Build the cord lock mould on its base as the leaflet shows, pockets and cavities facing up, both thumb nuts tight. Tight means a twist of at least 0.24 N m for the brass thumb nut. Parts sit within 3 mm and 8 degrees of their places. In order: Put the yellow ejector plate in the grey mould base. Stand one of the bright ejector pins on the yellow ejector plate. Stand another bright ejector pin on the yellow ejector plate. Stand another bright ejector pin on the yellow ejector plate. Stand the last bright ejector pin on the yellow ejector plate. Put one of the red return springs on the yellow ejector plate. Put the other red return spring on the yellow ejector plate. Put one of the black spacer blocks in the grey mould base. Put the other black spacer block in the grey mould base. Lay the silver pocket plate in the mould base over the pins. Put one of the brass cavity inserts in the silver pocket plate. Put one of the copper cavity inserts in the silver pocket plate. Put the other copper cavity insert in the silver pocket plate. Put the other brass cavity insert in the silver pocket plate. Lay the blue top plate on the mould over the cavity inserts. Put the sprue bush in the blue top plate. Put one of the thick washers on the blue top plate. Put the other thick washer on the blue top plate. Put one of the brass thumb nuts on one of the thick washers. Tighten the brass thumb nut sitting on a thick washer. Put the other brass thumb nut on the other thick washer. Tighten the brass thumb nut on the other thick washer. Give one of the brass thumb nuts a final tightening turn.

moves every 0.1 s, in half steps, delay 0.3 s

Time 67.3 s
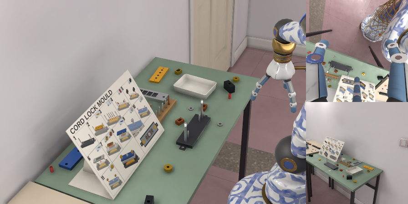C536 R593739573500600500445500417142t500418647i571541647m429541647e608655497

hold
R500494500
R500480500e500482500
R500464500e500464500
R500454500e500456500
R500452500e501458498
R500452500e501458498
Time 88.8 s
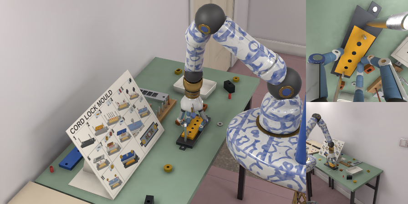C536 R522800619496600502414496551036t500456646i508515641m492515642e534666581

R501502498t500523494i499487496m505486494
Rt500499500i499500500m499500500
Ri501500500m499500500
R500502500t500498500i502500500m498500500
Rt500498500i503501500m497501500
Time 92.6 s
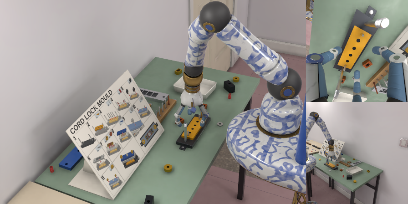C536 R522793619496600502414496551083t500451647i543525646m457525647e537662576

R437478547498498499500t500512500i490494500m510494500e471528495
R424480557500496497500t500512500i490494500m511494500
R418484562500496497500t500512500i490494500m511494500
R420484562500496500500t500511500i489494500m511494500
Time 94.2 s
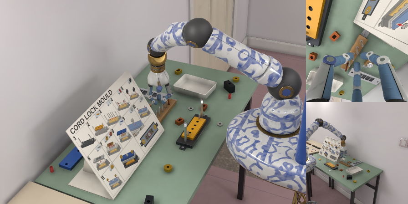C536 R491784643500600500411500546021t500481646i516509646m484509646e525678583

R500530497
R501530498
R500526500
R500518500
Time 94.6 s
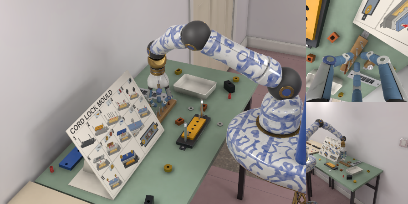C536 R491788643500600500411500546022t500481646i517509646m484509646e523680582

R500510500
hold
hold
hold
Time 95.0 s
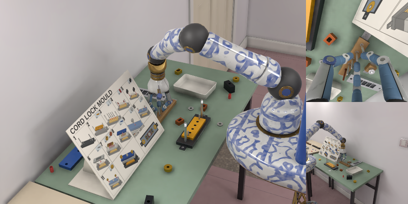C536 R490793643500600500411500546022t500481646i517509646m484509646e522683583

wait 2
R502500504t500504500i496498500m504498500
R502500507
R501500506t500504500m504498500
Rt500504500i496498500m504498500
Rt500504500i496498500m504498500
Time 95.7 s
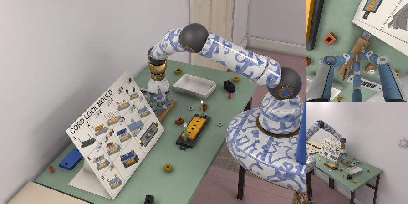C536 R491793643500600500411500546018t500483646i515509646m485509647e522683584

Rt500504500i496498500m504497500
Rt500504500i496498500m504497500
Rt500504500i496498500m504497500
R500498500t500505500i496497500m505497500
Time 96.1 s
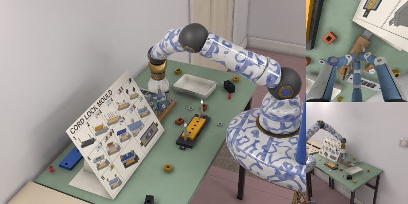C536 R491793644500600500411500546007t500489646i510506646m490506647e522684584

R500490500t500502499i497498498m504498498
R500478500t500504497i493496495m507496495
R502460497500494500500
R510446490500486500500i494497496m506497496
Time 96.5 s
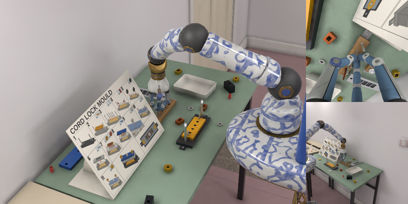C536 R491792644500600500411500546003t500491647i509505648m492504648e522683584

R526448470500472500500i495497497
R542458449500458500500e537440466
R554478438500448500500
R559496432500444497500
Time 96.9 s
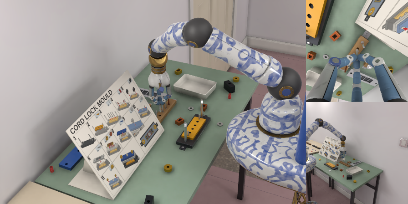C536 R492784642500600500408499540002t500491646i508505646m492504646e525678583

R561506429500442497500
R561510429498442499500
R559512432500442500500
R554512438501446498500
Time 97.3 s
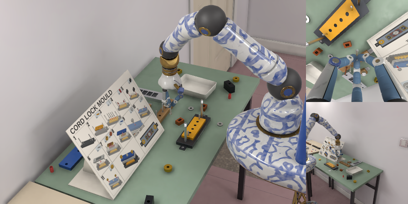C536 R505781626499600500400499496002t500491646i508505646m493504646e537662575

R545512446500454497500e529478489
R535510459498464499500e519486492
R524508473498476499500e512492497
R515508484500486500500e504496501
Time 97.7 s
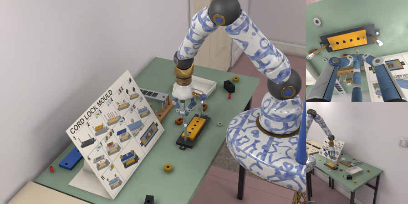C536 R516783614499600501408499461002t500491646i508505646m493504646e544656574

R507510491e498502503
R502510497e493504505
R500508500498500499500e493506505
Re495504503
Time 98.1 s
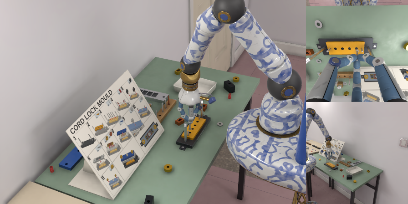C536 R520785608499600500416499446002t500491646i508505646m493504646e547653573

hold
R500500500
hold
hold
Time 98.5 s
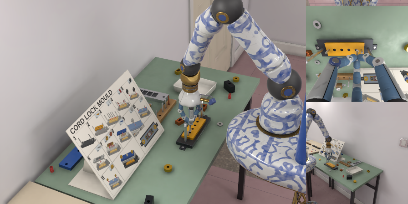C536 R521786608500600500416499446002t500491646i508505646m493504646e546654574

hold
R503502502
R505504507
R503504505
R502504501
R500504500
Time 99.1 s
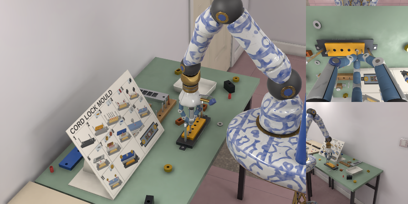C536 R521787609500600500416499446002t500491646i508505646m493504646e546654574

R499506502
R496506502
R497506500
R499504502
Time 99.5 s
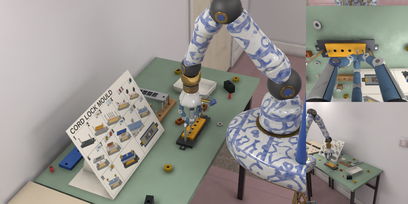C536 R521788609500600500416499446002t500491646i508505646m493504646e545655576

R499504502
R499506502
R500508500
hold
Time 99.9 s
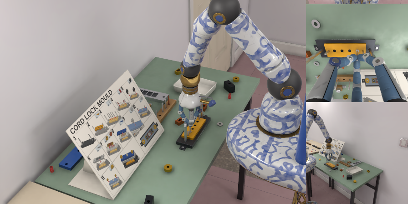C536 R521789610500600500416499446002t500491646i508505646m493504646e544656576

hold
hold
R501494498
R501486498
R503488500
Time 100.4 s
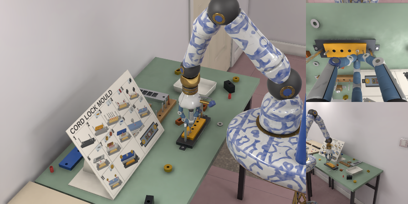C536 R520790610499600500416499446001t500491646i508505646m493504646e544656576

hold
hold
hold
hold
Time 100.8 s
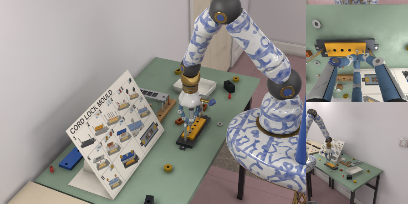C536 R521788609499600500416499446002t500491646i508505646m493504646e545655576

R497500500
hold
R497500500
R499502502
hold
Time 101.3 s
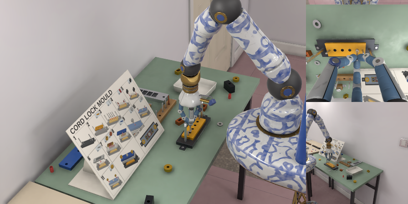C536 R521788609500600500416499446002t500491646i508505646m493504646e545655576

R500504500i495496498m504497498
R500506500
R500506500
R500504500
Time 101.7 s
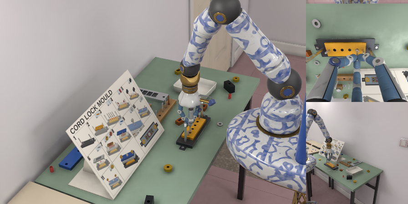C536 R520788610500600500416499446002t500491646i508505646m493504646e545655576

R500504500
R500506500
R500506500
hold
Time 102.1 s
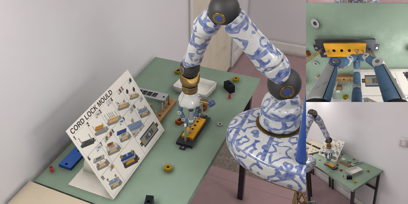C536 R520789610500600500416499446002t500491646i508505647m492504646e544656576

R502504501
hold
hold
R500494500
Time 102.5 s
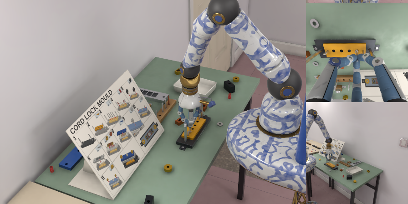C536 R520790609500600500416499446002t500491646i508505647m492504646e544656577

R500486500
R500488500i494496496m505498497
hold
hold
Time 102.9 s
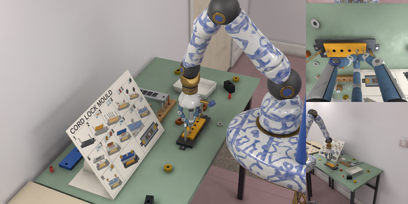C536 R520789610500600500416499446002t500491646i508505647m492504646e544656577

hold
hold
R502500497
R502500494
hold
